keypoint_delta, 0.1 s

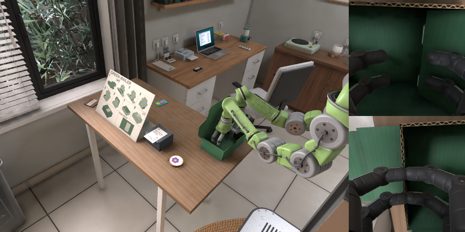R 429 895 1073, 4 100 -4, -71 0 -70, 0, tips 19 -5 127, 18 5 128, -18 5 129, -18 -5 129. L 326 899 973, -1 100 0, -69 -1 -72, 46, tips 18 31 131, 18 -31 131, -18 -31 131, -18 31 131. Base. Camera 953, 4 60 80, 100 -7 0

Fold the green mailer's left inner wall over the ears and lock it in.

R502512499500499501500499501t500515491i500476483m500476482r500524482 L498503499499501498505499505t500499500i500500500m500500500r500500500 B500500500
